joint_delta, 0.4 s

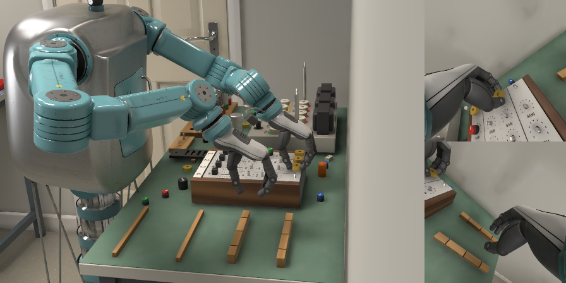R joints 87 65 -91 124 46 -68 69, 485 -262 130, 0 0 -100, 100 -1 0, 30, tips 15 24 124, 24 69 126, 6 69 125. L joints 67 3 -70 81 21 -92 75, 555 -22 84, 0 0 -100, -99 -16 0, 16, tips 16 -31 124, 24 -63 125, 5 -61 124. Torso joints 306. Base. Camera 675 -1302 643, -23 90 -36, 97 23 -6

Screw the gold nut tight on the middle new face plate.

R500499500498500501499500t500500500i500501500m500500500 L510558490540566608360484t501472489i498512496m500509496 B500500500
